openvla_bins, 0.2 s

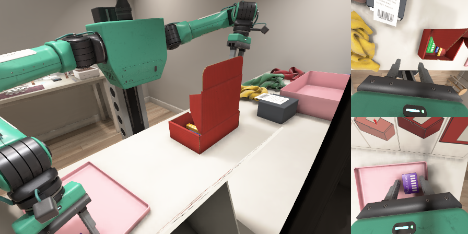R -194 265 365, 36 89 26, -54 43 -72, 56. L 259 -225 784, -10 94 31, -75 13 -65, 50. Base. Camera 1184, -9 -88 -46

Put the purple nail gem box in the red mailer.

129 128 128 128 128 128 129 128 128 128 128 128 128 115 128 128 128
